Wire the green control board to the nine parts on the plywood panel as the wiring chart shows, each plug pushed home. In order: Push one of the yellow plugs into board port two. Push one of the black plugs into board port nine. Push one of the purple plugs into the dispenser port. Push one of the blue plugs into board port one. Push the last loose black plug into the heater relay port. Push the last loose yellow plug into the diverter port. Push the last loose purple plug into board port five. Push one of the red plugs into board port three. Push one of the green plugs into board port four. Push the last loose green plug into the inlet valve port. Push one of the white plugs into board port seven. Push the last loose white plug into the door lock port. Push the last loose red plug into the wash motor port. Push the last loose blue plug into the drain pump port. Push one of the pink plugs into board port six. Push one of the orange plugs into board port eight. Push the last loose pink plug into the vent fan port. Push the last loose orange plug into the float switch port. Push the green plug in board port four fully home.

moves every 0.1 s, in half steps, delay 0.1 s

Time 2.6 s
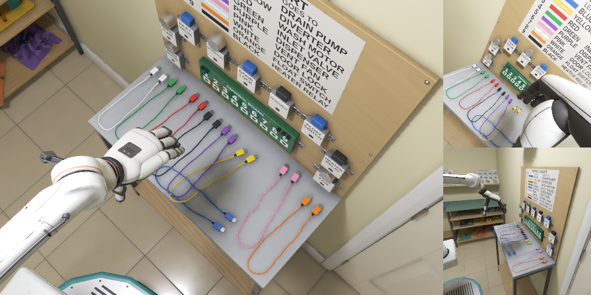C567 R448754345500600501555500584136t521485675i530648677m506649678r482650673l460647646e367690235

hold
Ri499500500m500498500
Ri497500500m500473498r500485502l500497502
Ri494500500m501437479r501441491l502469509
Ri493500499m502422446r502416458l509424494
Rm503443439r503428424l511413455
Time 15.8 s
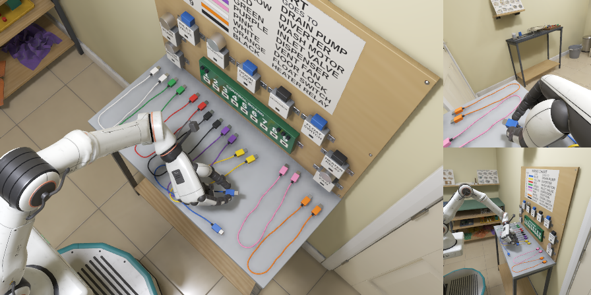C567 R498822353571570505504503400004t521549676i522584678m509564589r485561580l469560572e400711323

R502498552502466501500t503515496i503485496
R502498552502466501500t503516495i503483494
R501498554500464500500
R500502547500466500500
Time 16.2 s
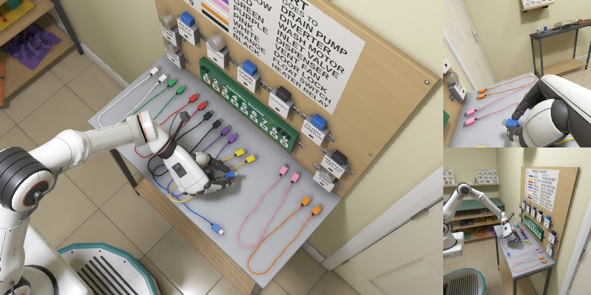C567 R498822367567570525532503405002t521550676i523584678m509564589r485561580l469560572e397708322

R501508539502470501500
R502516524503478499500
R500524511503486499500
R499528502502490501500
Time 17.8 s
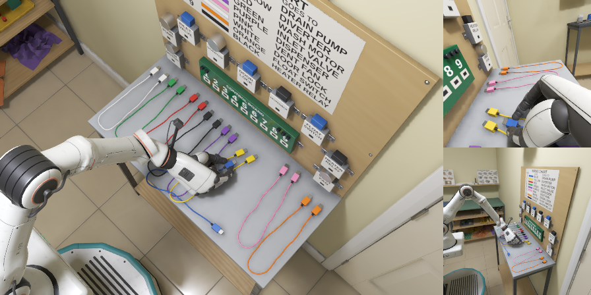C567 R498836376557570542557504418004t521549676i522584678m509564589r486561579l469560572e401712325

Rt501493500i500507500m500500508r500498507l502496507
Rt500491500i499509500m500499509r500497508l501496510
Rt500491501i499509501m499500507r500498506
Ri499504500m499500503l500499505
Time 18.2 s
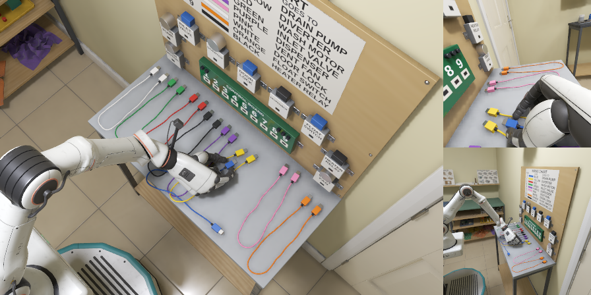C567 R498836376557570543557503418011t521544676i522590678m509562597r486559586l470556579e401712324

Rt500498500m500500503r500500503
Rm500500503l501500502
Rm500500503r500500503
Rm500500503r500500503
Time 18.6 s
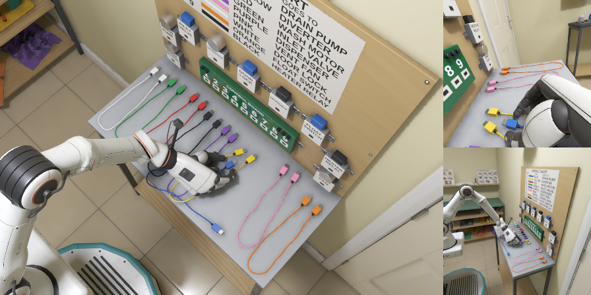C567 R498836376557570543557503418017t521539676i522594678m509562602r486558590l469555584e401712324

R497492497m500500503r500499503
R496480494t500505499i500496499m500500501r500499501l500500499
R496472494t501509498i501491498m500500496r500500496l501500496
R496472494t501512497i501488497l501501496
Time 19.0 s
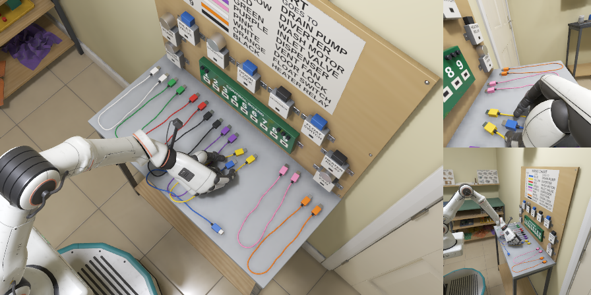C567 R498835376557570543557503418017t521540676i522594678m509561605r486557593l470555585e400711323

R496480494t500496501i499503501m500500502r500500502l500500501
R497490497m499500503r500500503
Ri499508502
Rm500501502r500500501
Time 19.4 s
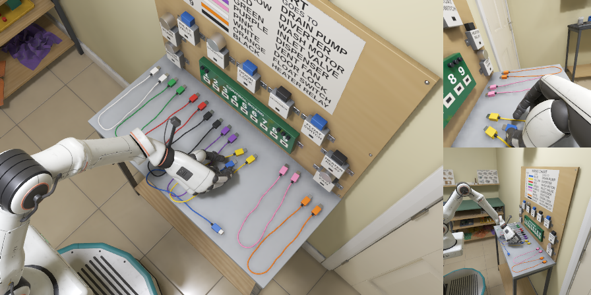C567 R497831375557570543557504418013t521542676i522591678m509561604r486557593l469555584e398708321

hold
R505496493m500500501l501500500
R516496487
R535498492500498500500
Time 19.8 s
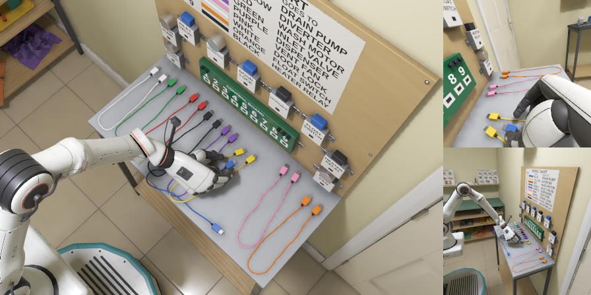C567 R498830375557570543557503418017t521539676i522594678m509562605r486557593l469555584e398708321

R557500508500496500500
R563500519
R548502520500498500500
R529500513
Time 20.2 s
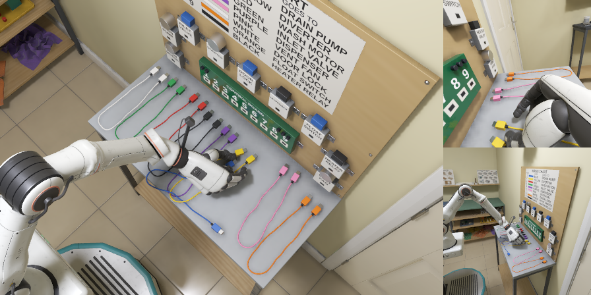C567 R508831376556571544559503419017t521539676i522594678m509562605r486557593l470555584e403711321

R509498503
Rm499500500
R498498499
hold
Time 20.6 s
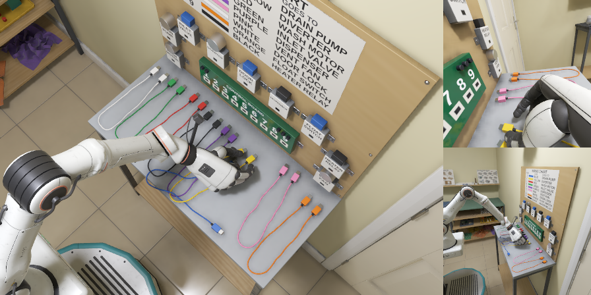C567 R512831378556571544559503420017t521539676i522594678m508562605r486557593l470555584e405713322

R507502498500498500500i501500500
R518510498
R522516498501498498500
R513518499
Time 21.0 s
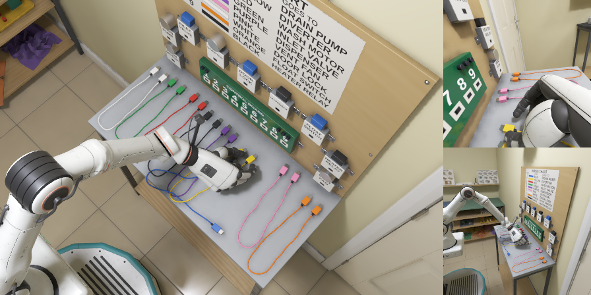C567 R515833378555571544560503420017t521539676i523593678m508562605r486557593l470555584e408715323

R504516500m499500500
R500514500
R499512497
Rm499500500
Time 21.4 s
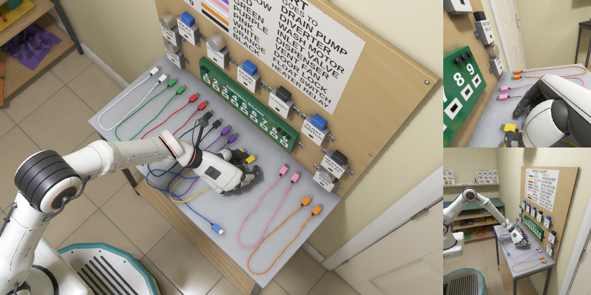C567 R516836378555570545561503421017t521539676i523593678m508562605r486557593l470555584e409717324

hold
Rm499500500
Rm499500500
R497500501t499505500i500497500m500499500
R493500508m501500500
R492500510i499497500
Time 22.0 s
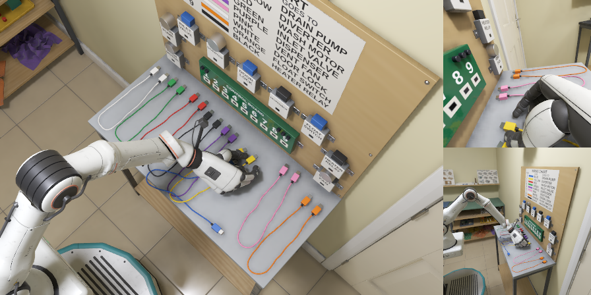C567 R516837379556570545561503420014t522541677i524592678m507561606r486557593l470555584e409718324

Rt499503500i499496500
Rt499503500i499496500
Ri499495500
Rt499504500i499495500m501500500
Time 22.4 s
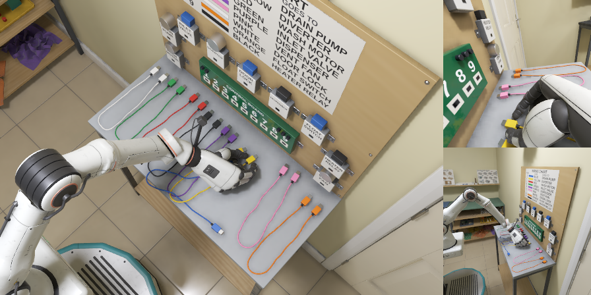C567 R515837380556570545560503420008t522546676i523588678m508562605r486557593l470555584e409718325

Rt499504500i499494500
Ri500494499
Rt500502500i500496499
Rt501507498i502491497m500500497r500500498l500501498
